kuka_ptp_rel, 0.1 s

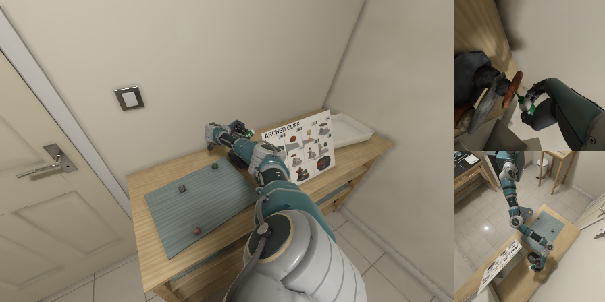R joints 39 58 -38 50 -4 -84 25, 405 -747 133, -75 -51 -42, 57 -82 -1, 25, tips 15 27 124, 24 67 125, 6 68 125, -10 43 56, -22 42 51. Torso joints 762. Base. Head -57 41. Camera 99 -78 671, 40 -63 -66, -84 -54 0

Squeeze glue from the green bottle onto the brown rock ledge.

PTP_REL {A1 0.04, A2 0.22, A3 0.09, A4 0.42, A5 0.08, A6 -0.30, A7 -0.24}
GRIP(10.4)
